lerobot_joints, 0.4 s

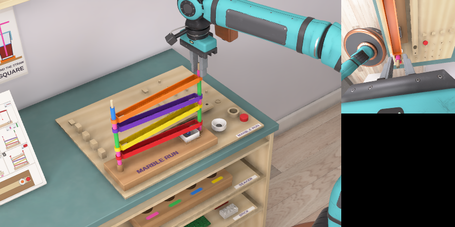R joints -16 -10 98 -1 93 107, 525 132 272, -1 -2 -100, 100 -1 -1, 26. Camera -530 1051 1209, 63 -48 -62, -63 -77 -4
{"j1.pos": -16.3, "j2.pos": -10.5, "j3.pos": 98.4, "j4.pos": -0.9, "j5.pos": 92.6, "j6.pos": 106.5, "grip.pos": 24}

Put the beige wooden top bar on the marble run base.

{"j1.pos": -11.4, "j2.pos": -10.4, "j3.pos": 96.2, "j4.pos": 0.3, "j5.pos": 94.2, "j6.pos": 102.2, "grip.pos": 24}
